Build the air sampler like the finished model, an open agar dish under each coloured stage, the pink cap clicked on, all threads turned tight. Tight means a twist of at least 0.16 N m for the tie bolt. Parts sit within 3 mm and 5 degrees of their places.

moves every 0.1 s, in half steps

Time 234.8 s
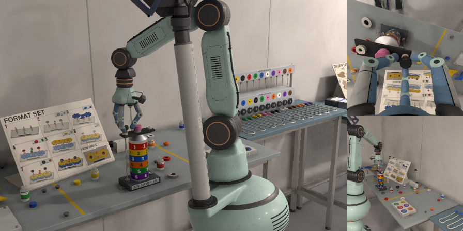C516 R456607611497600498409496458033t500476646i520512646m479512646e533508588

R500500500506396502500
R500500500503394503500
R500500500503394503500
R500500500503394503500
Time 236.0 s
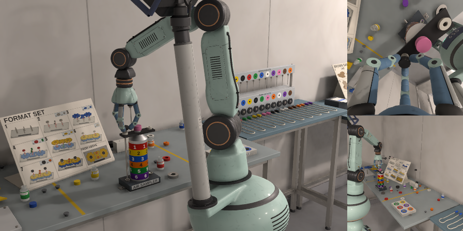C516 R455607611497600498576501435023t500480646i516509645m482510646e532508588

Rt500507497i492495496m510495495
R500500500500508500500t500510495i489494494m513493493
R500500500498544499500t500517491i481489488m522488487
R500498500496584498500t500519490i477487485m525486484
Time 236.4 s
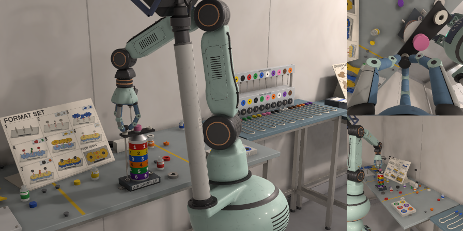C516 R455607611497600498559500419021t500481645i515508645m484510645e532508588

R502498501497602497500t500519490m524485484
R502498501497604497500t500521488i474486482m527483481
R502498501495604496500t500524486i471484478m530481477
R502498501494604498500t500526484i468482475m533479473
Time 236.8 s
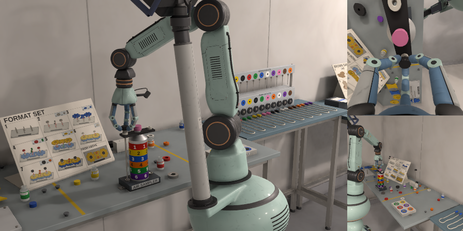C516 R455608611497600498484497401020t500482645i515509645m484510645e532508588

R502498501496604498500i468482474
R502498501497604497500
R502498501495604496500
R502498501495604496500
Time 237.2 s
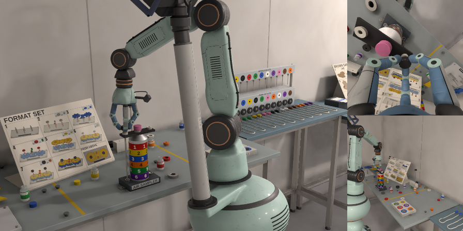C516 R455608611497600498419496442020t500483644i515509645m485511645e532508588

R502498501495604496500
R502498501496604498500
R502498501496606498500
R504498502494606498500m531477474
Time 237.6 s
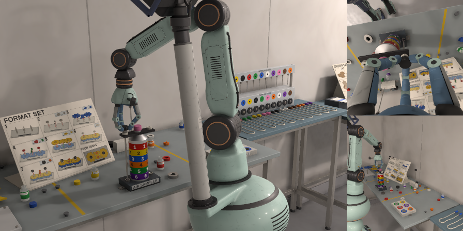C516 R455608611496600498402497517020t500483644i516508645m485511645e532508588

R504498502495606496500
R502498501495604496500i466483473m530477474
R504498502494602498500
R504498502494606498500
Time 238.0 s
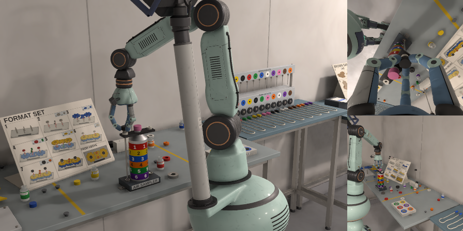C516 R455608611497600498442500582020t500482645i516508645m486510645e532508588

R504498502497606497500
R504498502497600497500
R503498499496574498500
R503498499496548498500i465485473m529477475
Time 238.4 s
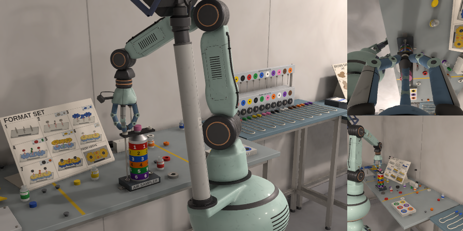C516 R455608611497600498503502600020t500482645i516508645m486510645e532508588

R504498502498534499500
R504498500498530499500
R503498499498530499500
R503498499498532499500
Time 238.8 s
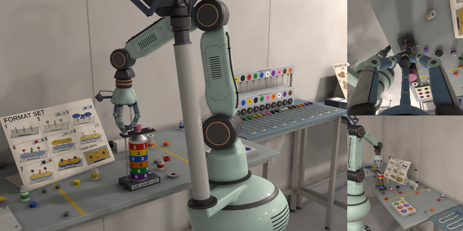C516 R455608611497600498527503596020t500482645i516508645m485510645e532508588

R503498499497532501500
R503498499497530501500
R503498499498530499500m528477475
R503498499498532499500
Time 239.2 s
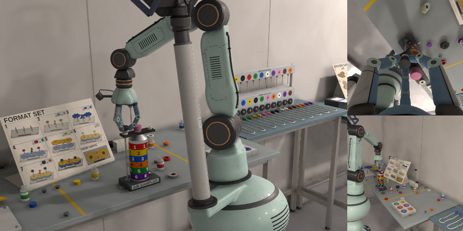C516 R455608611497600498549503587020t500482645i515508645m485509645e532508588

R503498499498532499500
R503498499498530499500
R503498499498530499500
R503498499500530500500
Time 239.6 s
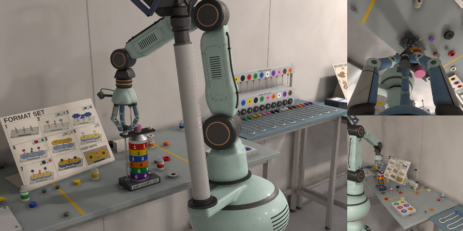C516 R455608611497600498568504573020t500481645i515508645m485509645e532508588

R503498499500532500500
R503498499498532499500
R503498499498530499500
R503498499498530499500
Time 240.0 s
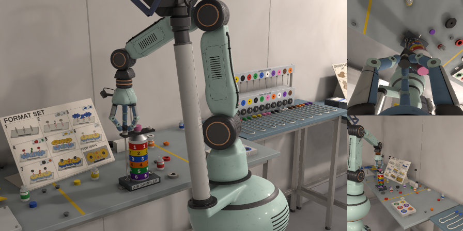C516 R455608611497600498583504555020t500481645i515507645m485509645e532508588

R503498499498532499500
R503498499498530499500t501527483i465487473m528477476
R503498499500524500500
R503498499500516500500
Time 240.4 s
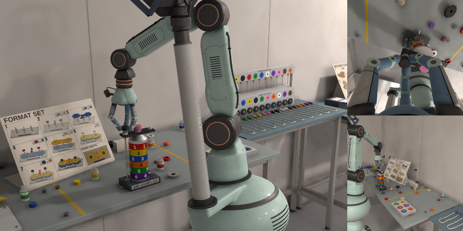C516 R455608611497600498592503538020t500481645i516507644m485509645e532508588

R503498499500512500500
R500500500500496500500
Rt501527483m527475476
hold
